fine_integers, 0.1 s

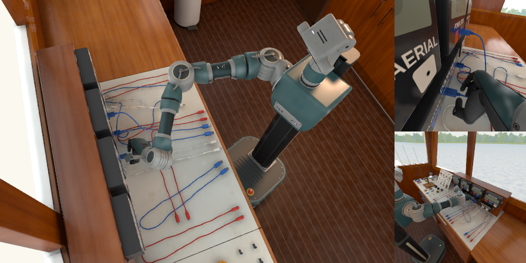R 656 -297 881, 43 -23 -88, -44 -90 2, 9, tips 17 30 106, 18 64 108, 7 43 71, -10 41 64, -22 40 56. Base. Camera 809 165 1985, -36 -30 -89, -75 65 8
65614,-29690,88075,28480,-6550,7276,852,1735,3006,10604,1763,6391,10750,680,4325,7107,-964,4078,6389,-2158,3969,5623,0,0,0

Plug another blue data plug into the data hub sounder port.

62963,-28671,90966,28492,-6560,7269,1374,1735,2706,10604,1763,6591,10750,580,4325,7407,-964,4078,6589,-2153,3981,5790,-45,25,-6
